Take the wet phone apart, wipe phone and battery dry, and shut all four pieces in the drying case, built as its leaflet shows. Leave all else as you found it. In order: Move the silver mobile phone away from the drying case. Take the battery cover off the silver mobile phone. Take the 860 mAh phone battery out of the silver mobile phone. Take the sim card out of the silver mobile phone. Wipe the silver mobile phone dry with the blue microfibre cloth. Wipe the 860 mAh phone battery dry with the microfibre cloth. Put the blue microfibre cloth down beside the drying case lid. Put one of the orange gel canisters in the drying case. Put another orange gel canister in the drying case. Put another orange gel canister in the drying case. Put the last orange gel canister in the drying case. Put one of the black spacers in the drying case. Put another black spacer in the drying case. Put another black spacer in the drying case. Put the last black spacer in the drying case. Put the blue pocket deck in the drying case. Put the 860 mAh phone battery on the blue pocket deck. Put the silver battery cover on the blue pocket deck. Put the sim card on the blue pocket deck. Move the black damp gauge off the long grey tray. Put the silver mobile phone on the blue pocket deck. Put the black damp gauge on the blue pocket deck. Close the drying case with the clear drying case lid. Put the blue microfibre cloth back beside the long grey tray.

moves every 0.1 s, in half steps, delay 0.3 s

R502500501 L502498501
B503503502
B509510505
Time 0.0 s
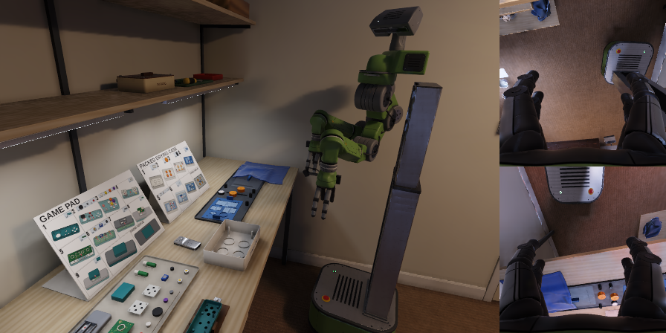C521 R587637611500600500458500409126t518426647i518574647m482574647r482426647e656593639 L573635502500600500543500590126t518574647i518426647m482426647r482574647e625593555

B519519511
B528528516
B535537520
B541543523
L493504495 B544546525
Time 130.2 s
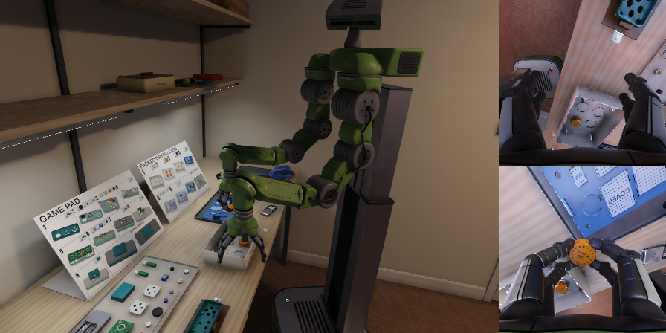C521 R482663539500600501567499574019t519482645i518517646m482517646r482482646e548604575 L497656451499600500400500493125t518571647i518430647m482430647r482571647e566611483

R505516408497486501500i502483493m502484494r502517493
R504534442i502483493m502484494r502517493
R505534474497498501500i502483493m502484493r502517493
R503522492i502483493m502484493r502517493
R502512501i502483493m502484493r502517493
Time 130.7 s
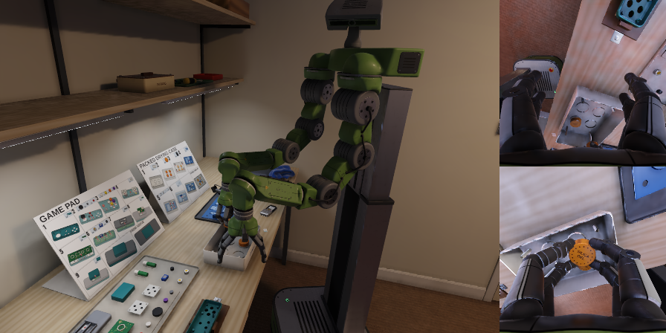C521 R483665510500600501555499583019t519482645i518517646m482517646r482482646e541600560 L497656451499600501400500493125t518571647i518430647m482430647r482571647e566611483

R501504503i502483493m502484494r502517494
Ri502483493m502484494r502517494
Ri502483493m502484494r502517493
Ri502483493m502484494r502517493
Ri502483493m502484494r502517493
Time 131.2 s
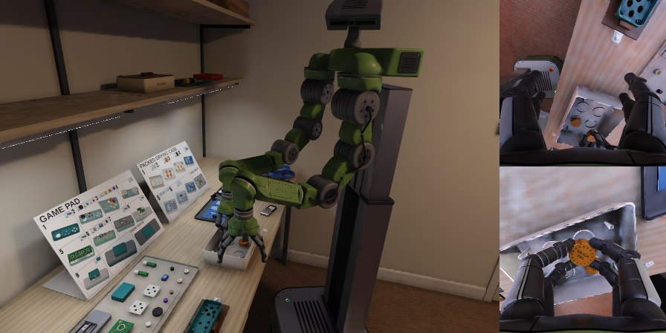C521 R483669508500600500555500584019t519482645i518517646m482517646r482482646e541601559 L498656451499600501400499493125t518571647i518430647m482430647r482571647e566611483

R503498503i502483493m502484493r502517493
R502498505i502483493m502484493r502517493
Ri502483493m502484493r502517493
Ri502483493m502484494r502517493
Ri502483493m502484494r502517493
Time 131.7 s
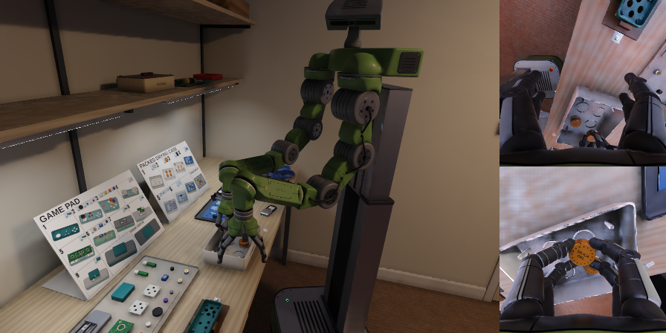C521 R483669508500600500555500584019t519482645i518517646m482517646r482482646e541601560 L498656451499600501400500493125t518571647i518430647m482430647r482571647e566611483

Ri502483493m502484494r502517493
Ri502483493m502484494r502517494
Ri502483493m502484493r502517493
Ri502483493m502484493r502517493
Ri502483493m502484493r502517493
Ri502483493m502484494r502517493
Ri502483493m502484494r502517493
Ri502483493m502484494r502517493
R501506503t499511496i502483493m502484493r502517493
R502520505i502483493m502484493r502517493
R502534507i503483493m503484494r503517494
R502540507i503483493m503484494r503517493
R502536505i503483493m503484494r503517493
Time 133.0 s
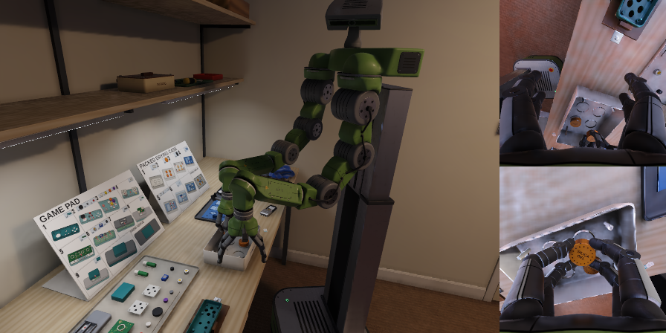C521 R483670508500600500555500584019t519482645i518517646m482517646r482482646e541601560 L498656451499600501400500493125t518571647i518430647m482430647r482571647e566611483

R503524503i503483493m503484493r503517493
R501512503i503483493m503484493r503517493
R501506503i503483493m503484493r503517493
R501502503i503483493m503484494r503517493
Ri503483494m503484494r503517494
